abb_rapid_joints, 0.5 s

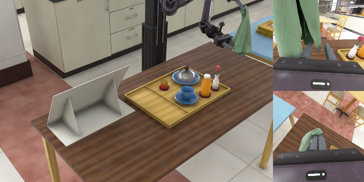R joints 40 9 -55 105 -39 -87 59, 535 75 399, 74 11 -67, 45 -82 36, 2. L joints 10 16 -66 70 48 3 33, 541 36 166, 97 -22 -10, -22 -97 0, 36. Torso joints 925. Base. Camera 1528 -1578 1062, -63 54 -56, 65 76 -1
T_ROB_R: MoveAbsJ [39.7,9.2,-54.6,105.1,-38.7,-86.9,59.1], vmax, fine, tool0;
T_ROB_R: g_MoveTo 1.9;
T_ROB_L: MoveAbsJ [9.8,16.3,-65.9,69.7,47.8,2.5,33.5], vmax, fine, tool0;
T_ROB_L: g_MoveTo 36.5;
Set_torso [925.2];
Set_base [0.0,0.0,0.0];

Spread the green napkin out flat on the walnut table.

T_ROB_R: MoveAbsJ [39.7,9.3,-54.6,105.1,-38.6,-86.9,59.2], vmax, fine, tool0;
T_ROB_R: g_MoveTo 0.0;
T_ROB_L: g_MoveTo 0.5;
Set_base [0.0,-0.1,0.0];
